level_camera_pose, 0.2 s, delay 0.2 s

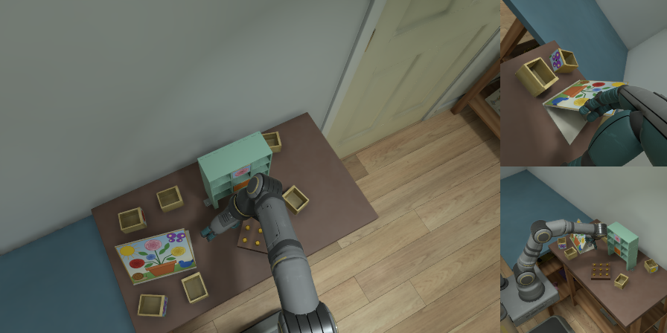R -51 952 242, -5 100 8, -90 -1 -44, 68, tips 13 -1 105, 20 79 105, 5 80 105. Base. Camera 1098, 2 91 41, 100 -2 0
R487738310495600508410499456068t500500500i500500500m500500500 B500500500

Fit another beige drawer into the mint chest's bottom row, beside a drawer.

R470750287507598484409500459068
